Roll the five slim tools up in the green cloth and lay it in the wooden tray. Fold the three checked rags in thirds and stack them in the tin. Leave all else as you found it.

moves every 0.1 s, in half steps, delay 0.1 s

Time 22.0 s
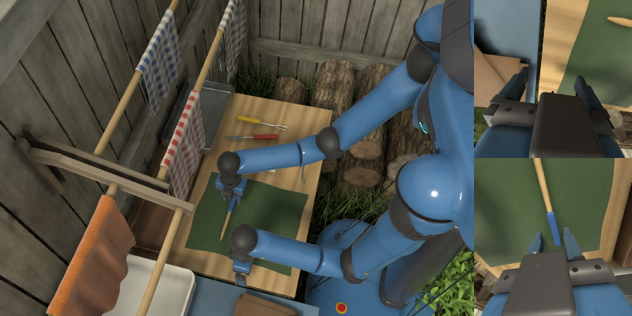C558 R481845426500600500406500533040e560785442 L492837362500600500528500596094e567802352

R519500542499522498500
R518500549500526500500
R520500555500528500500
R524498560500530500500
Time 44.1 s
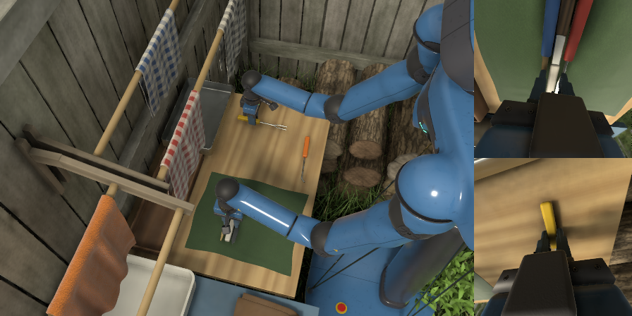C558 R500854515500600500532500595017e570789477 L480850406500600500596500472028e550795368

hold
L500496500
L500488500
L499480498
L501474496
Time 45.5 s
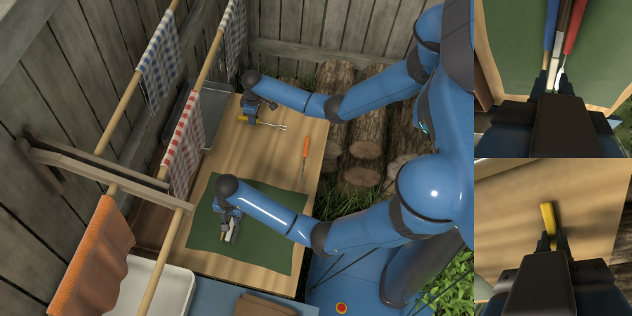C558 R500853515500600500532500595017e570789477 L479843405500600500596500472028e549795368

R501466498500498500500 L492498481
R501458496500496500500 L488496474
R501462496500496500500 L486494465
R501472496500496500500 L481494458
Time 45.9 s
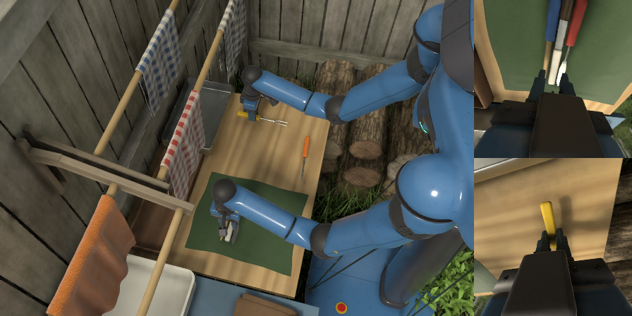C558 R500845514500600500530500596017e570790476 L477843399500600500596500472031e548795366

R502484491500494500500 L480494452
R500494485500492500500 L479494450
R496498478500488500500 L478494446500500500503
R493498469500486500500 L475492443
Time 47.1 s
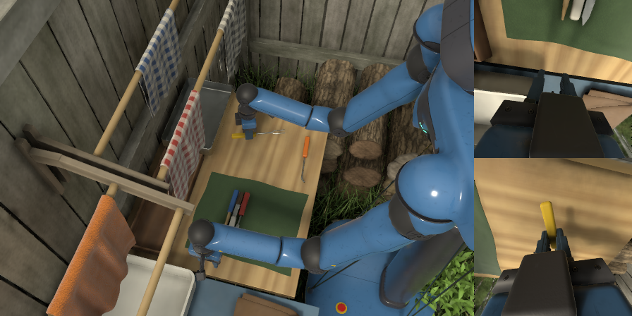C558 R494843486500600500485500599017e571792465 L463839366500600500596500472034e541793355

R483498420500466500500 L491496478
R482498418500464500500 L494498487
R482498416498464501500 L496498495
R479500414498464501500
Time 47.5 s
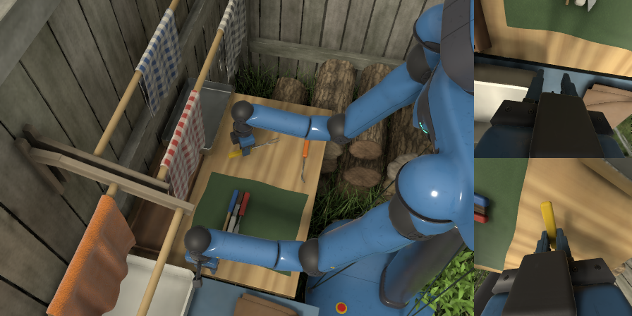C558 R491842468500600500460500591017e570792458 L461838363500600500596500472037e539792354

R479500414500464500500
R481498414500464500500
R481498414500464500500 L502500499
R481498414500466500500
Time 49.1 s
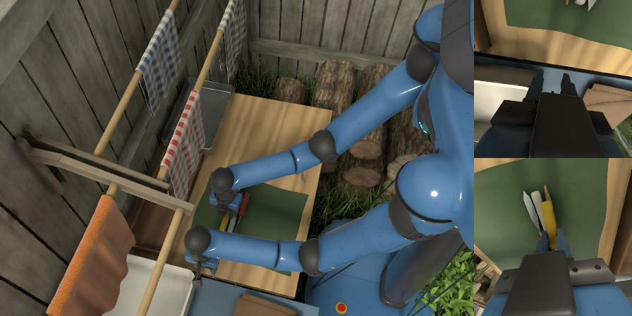C558 R477842409500600500405500531017e553778434 L461838363500600500596500472037e540792354

R496506487
R497512490500498500500
R500520492500498500500
R498526494501498502500
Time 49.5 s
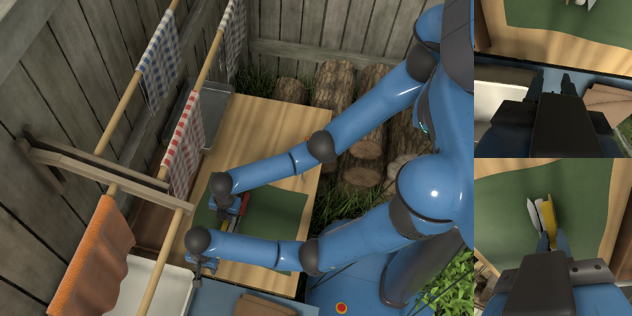C558 R476844407500600500404500529017e551776432 L461838363500600500596500472037e540792354

R499522496
R499516496
R499508498
hold
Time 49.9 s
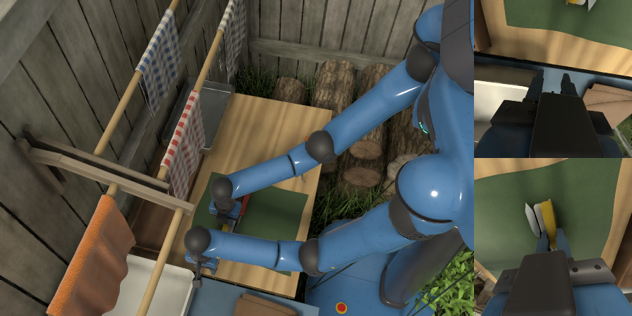C558 R476849406500600500404500528017e550775431 L461838363500600500596500472037e540792354

hold
R502500501500500500511
hold
R500500500
hold
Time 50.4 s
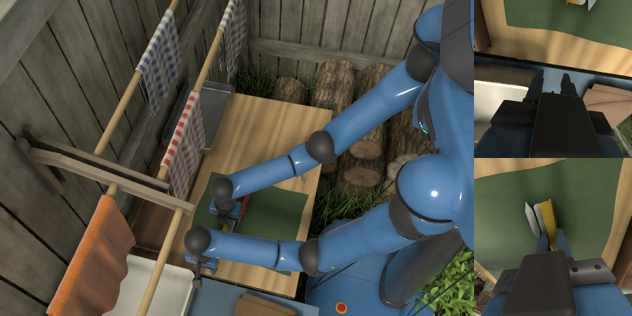C558 R476849406500600500404500528017e551775431 L461838363500600500596500472037e540792354

R500498500
hold
hold
hold
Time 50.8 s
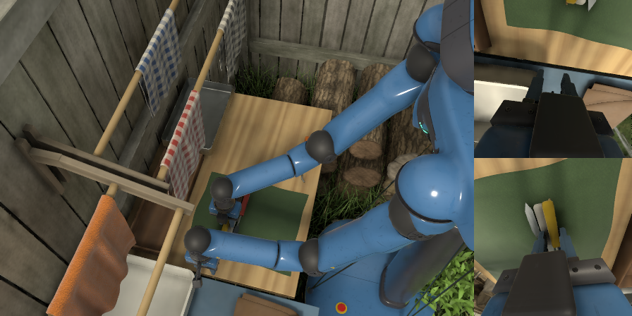C558 R476849406500600500404500528028e550775431 L461838363500600500596500472037e540792354

R500496500
R502488501
R502478501
R505470503
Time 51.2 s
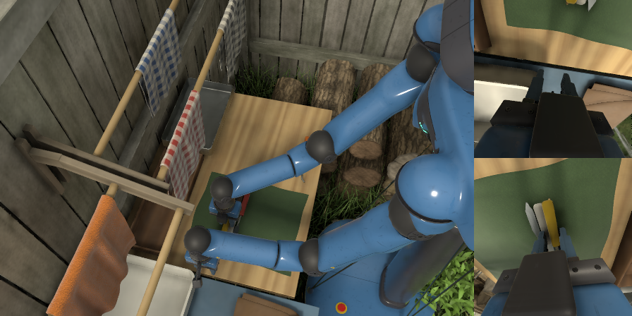C558 R476848406500600500404500528028e551775432 L461838363500600500596500472037e540792354

R505470503
R505476503
R502484501
hold
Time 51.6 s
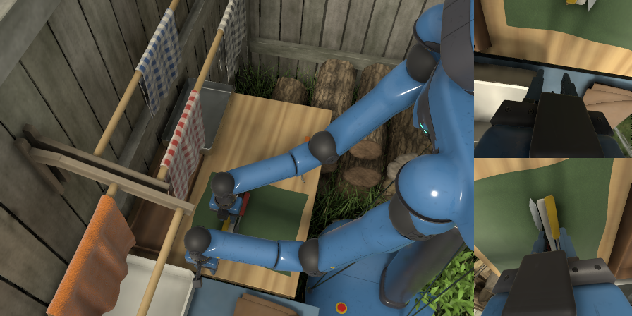C558 R477842406499600500404499528028e553777432 L461838363500600500596500472037e540792354

hold
hold
R504500505500500500503
R509500510500498500504
R520500519
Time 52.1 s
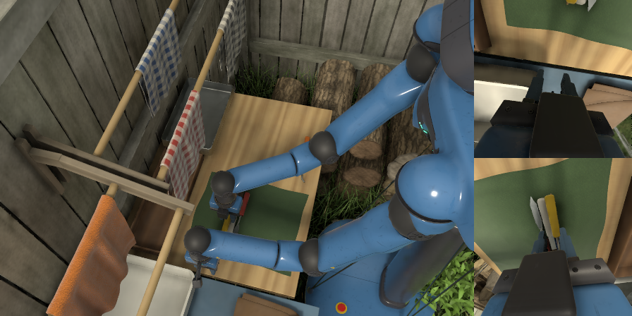C558 R477841407500600500404500528028e553778433 L461838363500600500596500472037e540792354

R529500527500500500504
R535500536
R541500542500498500500
R550502550
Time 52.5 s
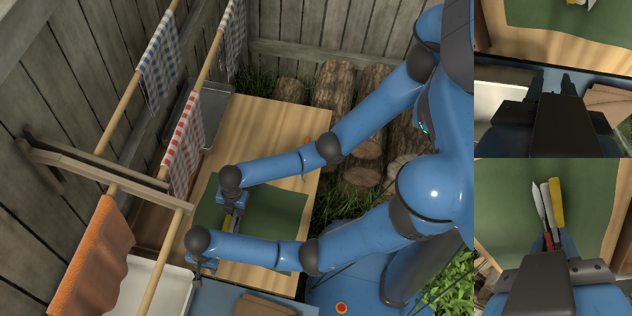C558 R483841412499600500404499528033e560784436 L461838363500600500596500472037e540792354

R555502555499498498500
R561502559501498498503
R565500565502498499500
R568502568500496500500
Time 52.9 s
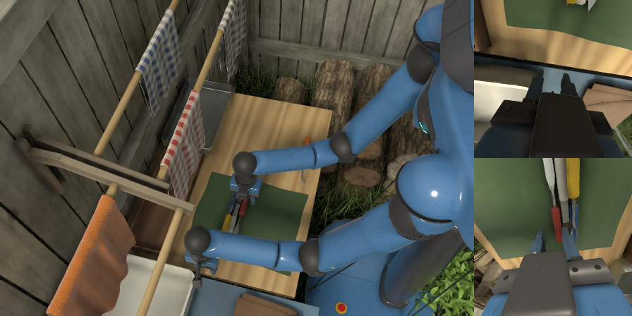C558 R496842426500600500403500526036e576795445 L461838363500600500596500472037e539792354

R570502569
R571502571
R573502572502498499500
R573502572502496499500
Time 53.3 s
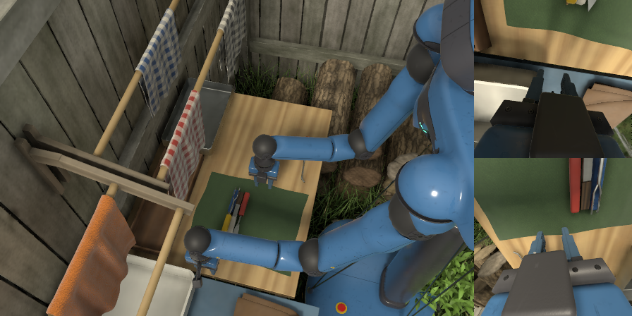C558 R510842440499600499403500524036e588800450 L461838363500600500596500472037e539792354

R571502571501496498503
R568504568
R567504566500498500500
R564504563
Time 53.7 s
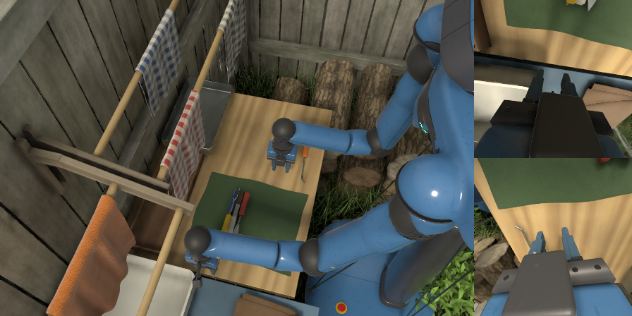C558 R525842455500600500402500522036e603803453 L461838363500600500596500472037e539792354

R559502558502498499500
R553502553
R547504549
R541504540500498500500
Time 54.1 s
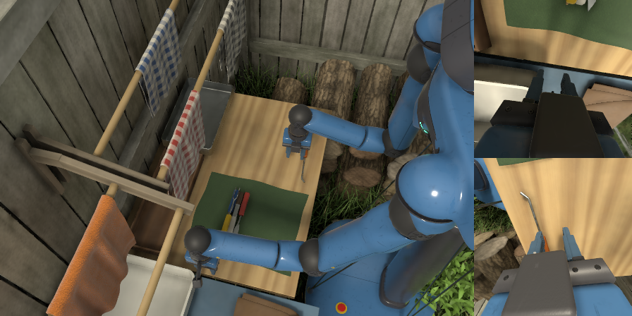C558 R538843468500600500402500520039e615804453 L461838363500600500596500472037e540792354

R533504534500498500503
R524504526
R518504518
R511508509
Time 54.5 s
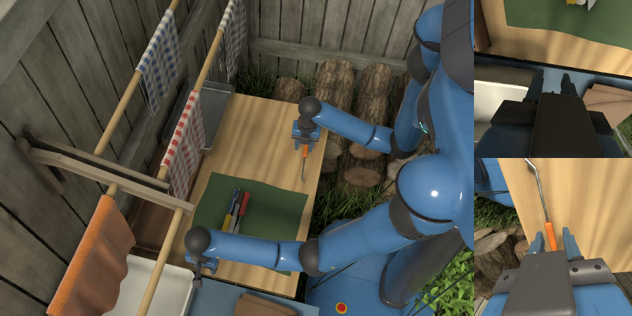C558 R546844477499600499402499519039e620803450 L461838363500600500596500472037e540792354

R507514504
R505520503
R503524503
R503526503
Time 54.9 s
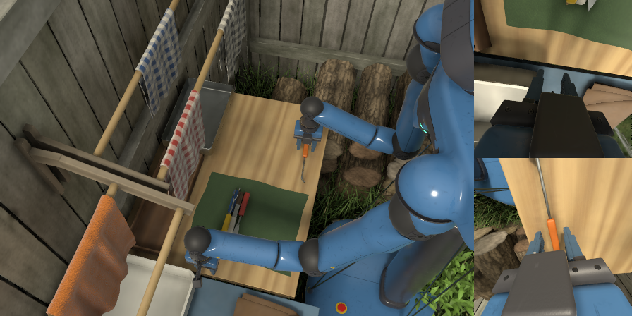C558 R548847478500600500402500519042e621803450 L461838363500600500596500472037e540792354

R503524503
R502518501
R502514501
hold
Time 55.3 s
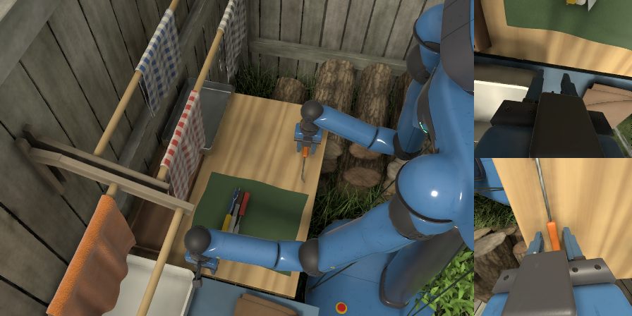C558 R548853478500600500402500520042e623803449 L461838363500600500596500472037e540792354

hold
R500498500500500500460
R500500500500500500460
R500500500500500500460
hold
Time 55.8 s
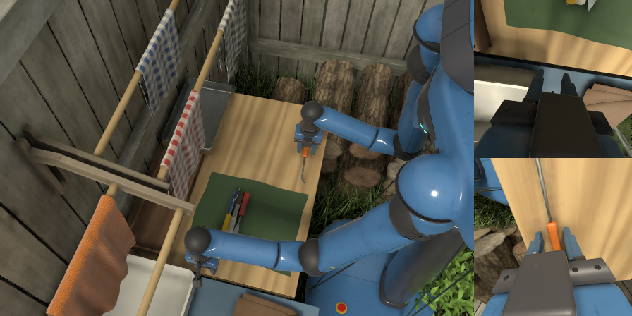C558 R548853478500600500402500520042e623803449 L461838363500600500596500472037e540792354

hold
R500498500500500500470
hold
hold
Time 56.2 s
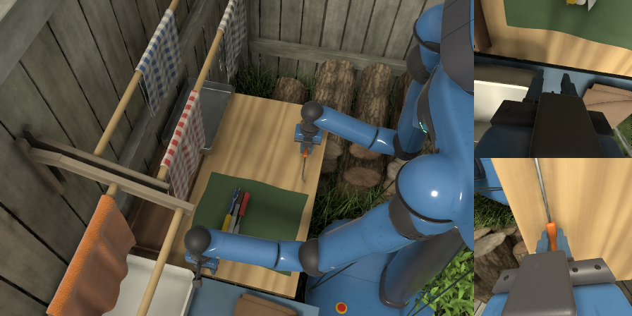C558 R548853478500600500402500520017e623803449 L461838363500600500596500472037e540792354

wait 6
R499490498
R498480499
R497468497
R496462495
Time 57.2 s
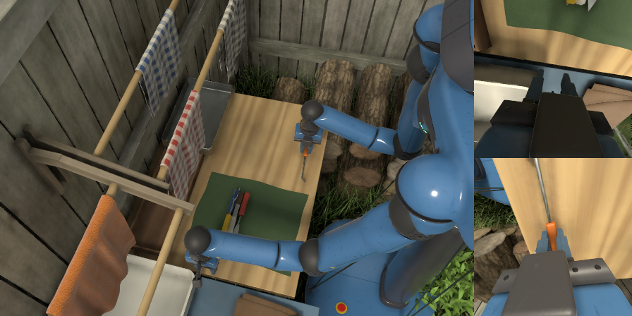C558 R548851478500600500402500520017e622803449 L461838363500600500596500472037e540792354

R494466495
R494474495
R491484492
R485492486
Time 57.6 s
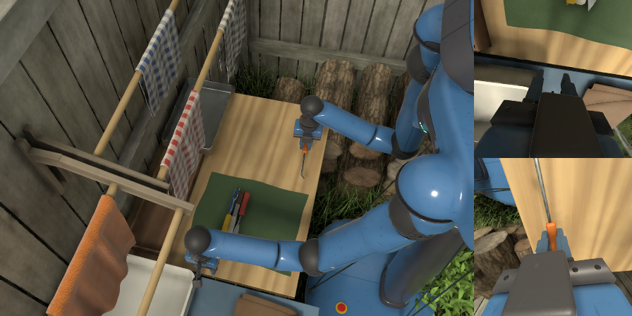C558 R547843477500600500402500520017e620803451 L461838363500600500596500472037e540792354

R477496480
R469496474
R463496467500502500500
R458496462
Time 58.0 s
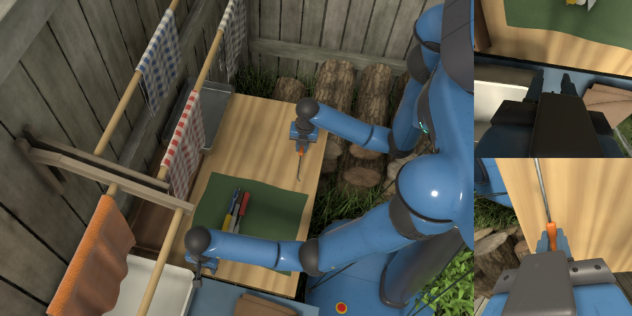C558 R542843473500600500402500520017e617804452 L461838363500600500596500472037e540792354

R452496458500502500500
R447496453
R444498450498502501500
R441498446498504501500
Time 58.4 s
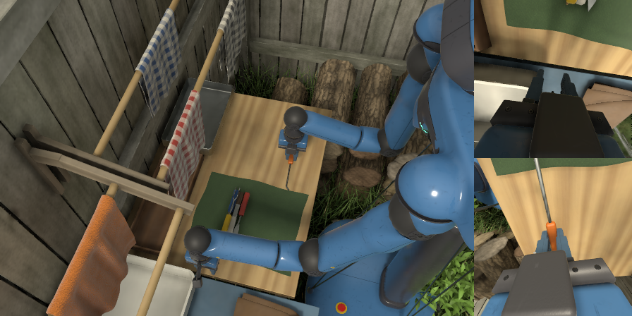C558 R532842464500600501402500521017e609804454 L461838363500600500596500472037e540792354

R438496443
R438496443500502500500
R438498443500504500500
R438498443
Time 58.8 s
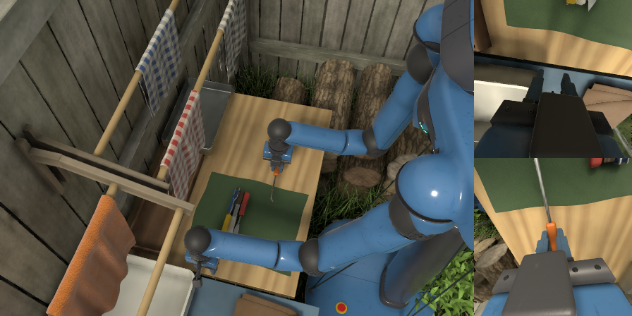C558 R518842451500600500403500523017e596802453 L461838363500600500596500472037e540792354

R438496443499502502500
R440496445499502502500
R443498448498502501500
R446498451500502500500
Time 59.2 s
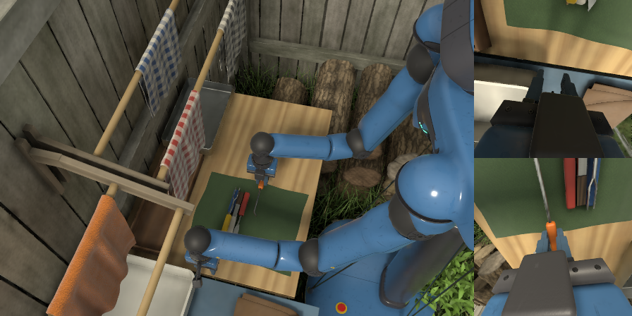C558 R503841437500600500403500525017e579797448 L461838363500600500596500472037e540792354

R452498456500502500500
R457498458
R462498463499502502500
R468498470
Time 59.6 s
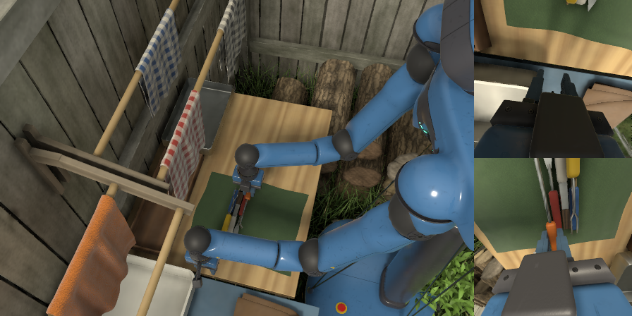C558 R493841428500600500404500527017e570792443 L461838363500600500596500472037e540792354

R476498476500502500500
R482498482
R490504488
R493512492
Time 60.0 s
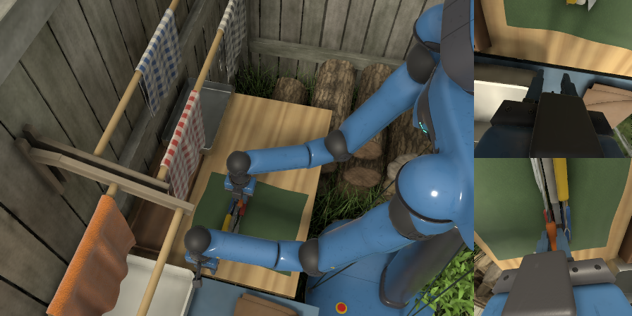C558 R488841423500600500404500528017e565789441 L461838363500600500596500472037e540792354

R496518493
R496520495
R497518497
R499512498
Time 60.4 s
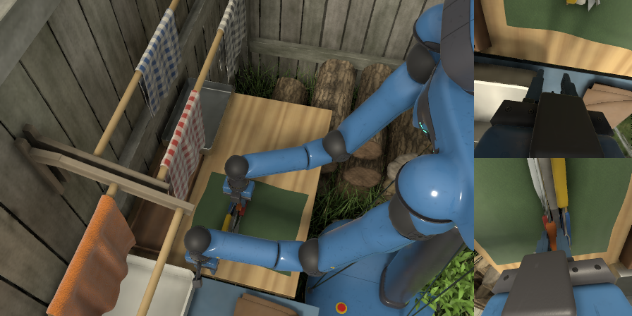C558 R487845421500600500404500528017e564788441 L461838363500600500596500472037e540792354

R499506498
hold
hold
hold
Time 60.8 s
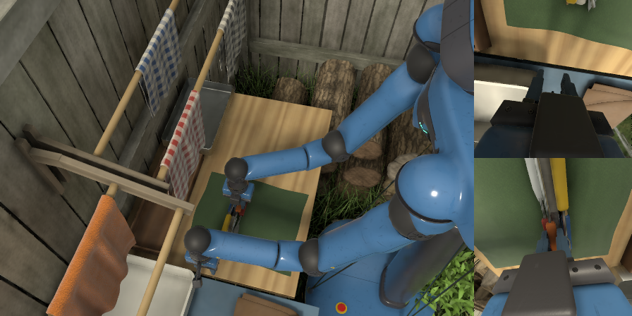C558 R487847421500600500404500528017e564788441 L461838363500600500596500472037e540792354

hold
R500500500500500500510
hold
hold
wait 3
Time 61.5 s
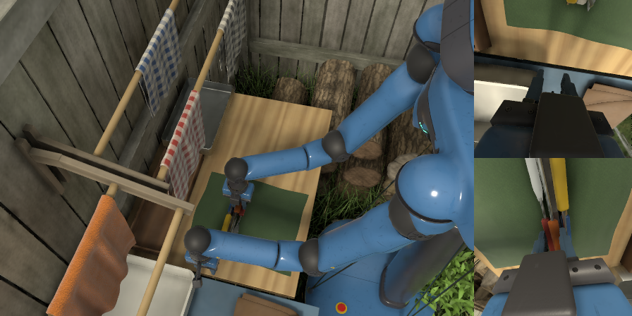C558 R486847421500600500404500528027e564788441 L461838363500600500596500472037e540792354

hold
hold
R502498499
R501492502
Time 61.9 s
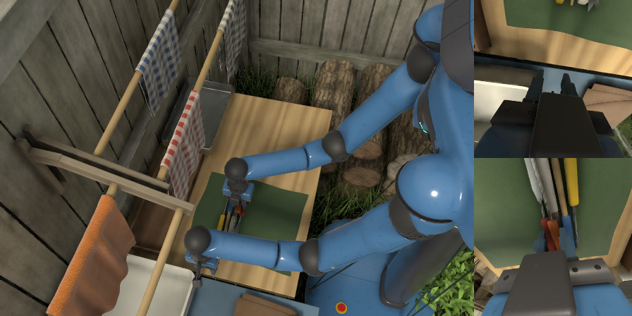C558 R486847421500600500404500528027e564788441 L461838363500600500596500472037e540792354

R501488502500500500503
R499482502
R499476502
R499478502
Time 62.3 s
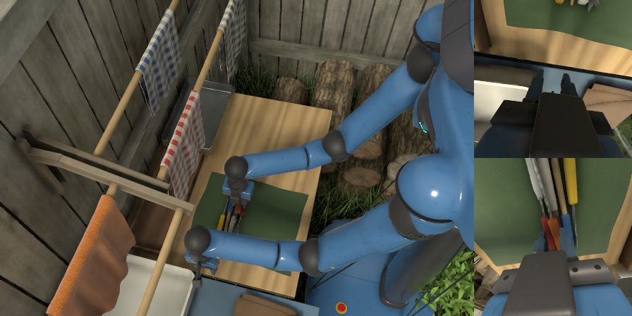C558 R486844422500600500404500528029e564788441 L461838363500600500596500472037e540792354

R500484500
R500492500
hold
hold
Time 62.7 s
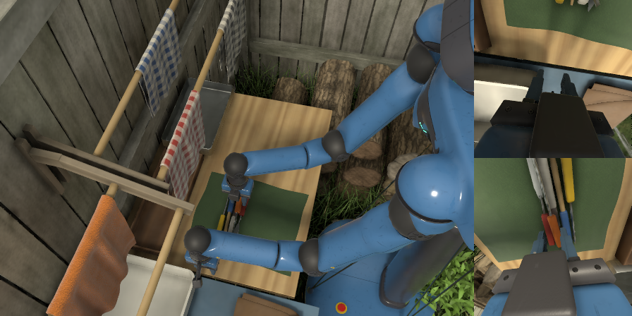C558 R486841422500600500404500528030e564788441 L461838363500600500596500472037e540792354

R500498500 L500498500
Re500510500 Le498508501
Re498520501 Le496518501
Re498526499 Le496526501
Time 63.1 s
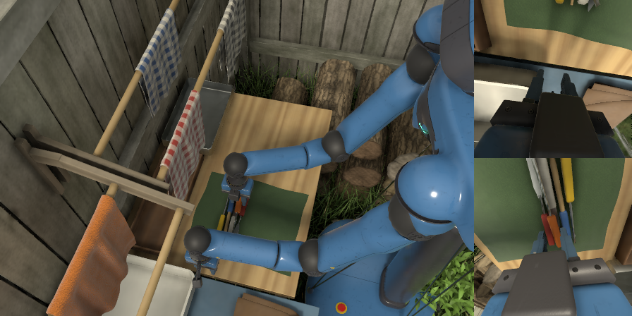C558 R486841422500600500404500528030e564789441 L461838363500600500596500472037e539793354

Re496530499 Le494528502
Re496532499 Le492530502
Re496530499 Le492530500
Re496526499 Le492526502
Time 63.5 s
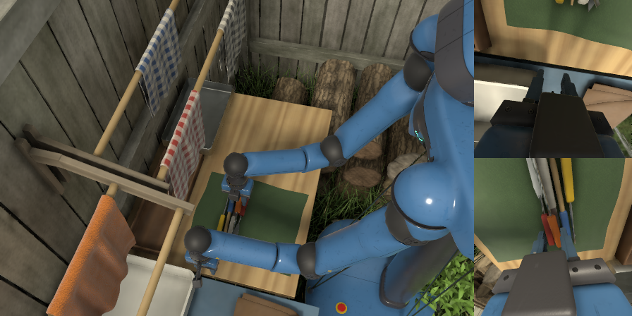C558 R486841422500600500404500528030e563797440 L461838363500600500596500472037e538801354

Re496518499 L500500500e494518502
R500500500 Le496510501
hold
hold
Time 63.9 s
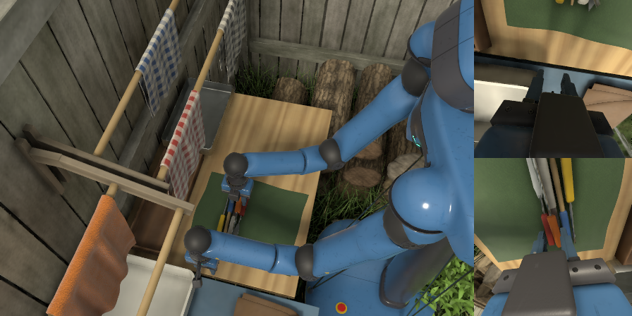C558 R486841422500600500404500528030e562799440 L461838363500600500596500472037e537803354

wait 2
R497500505 L500500506
R490502509500500500503 L496502516
R482502518 L491504528
R476502524 L488504539
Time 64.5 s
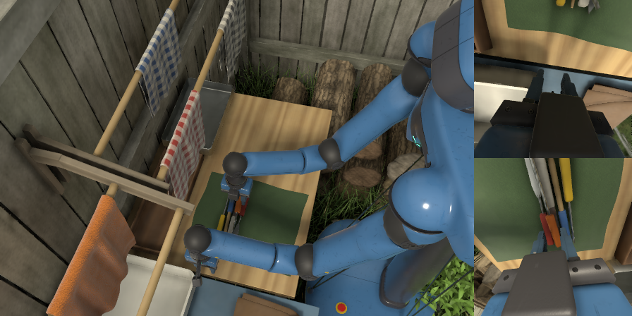C558 R485841423500600500404500528030e560798441 L460839365500600500596500472037e536803356

R471504529 L487506548
R466504533 L485506554
R463504536 L484508559500498500500
R461504536 L482508561
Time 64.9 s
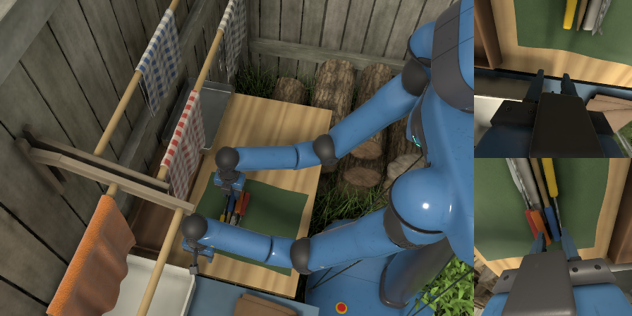C558 R479842429500600500404500528033e557796443 L458840374500600500596500472037e534801359

R461506536 L482510561
R462506534500500500503 L484510559
R465506531 L487510554
R470506527 L487510548
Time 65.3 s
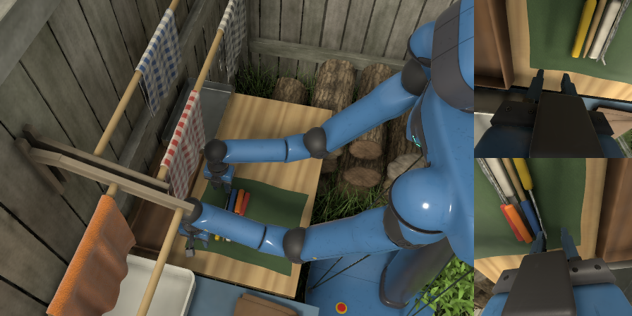C558 R469843437501600500404501528033e548788446 L454843389501600500596499473037e528796367

R477508521 L490512536
R483508513 L491512528
R490510507 L495514518
R493514504 L497516511
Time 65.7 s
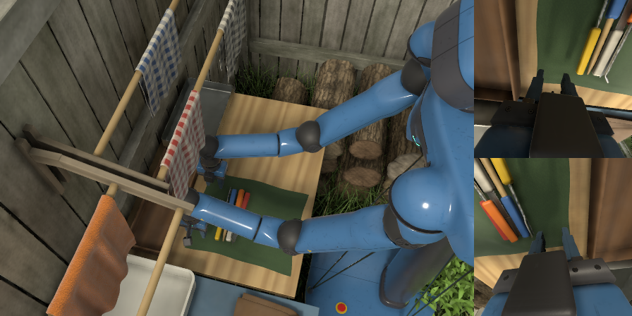C558 R464845441500600500404501528036e544784448 L451845397500600500596500473037e526793370

R495520504 L498520509
R497522503 L498522509
R499524502 L498524507
R499522502 L497520505
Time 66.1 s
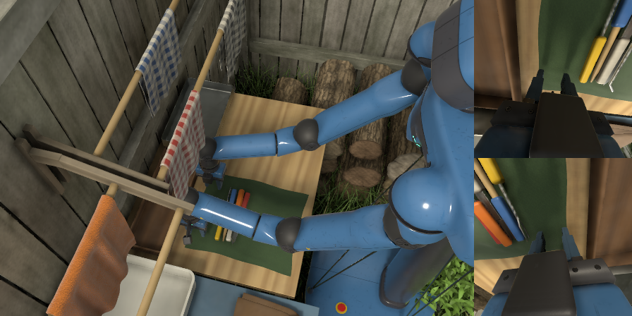C558 R463850442500600500404500528036e542782448 L451850399500600500596500473037e525792371

R498516501 L497514505
R498510501 L499510502
hold
hold
